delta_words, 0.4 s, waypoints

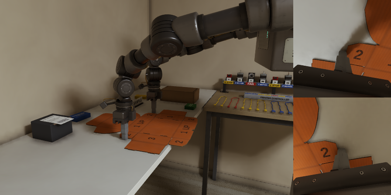R 39 379 1243, 0 100 1, 35 -1 94, 0. L -90 379 887, 0 100 0, 35 1 94, 0. Base. Camera 1191, 0 23 97, 100 0 0

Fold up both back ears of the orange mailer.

R left 3 up 19 near 8 tipaway 0 open 1 L right 1 up 20 away 5 tipaway 0 B500500500
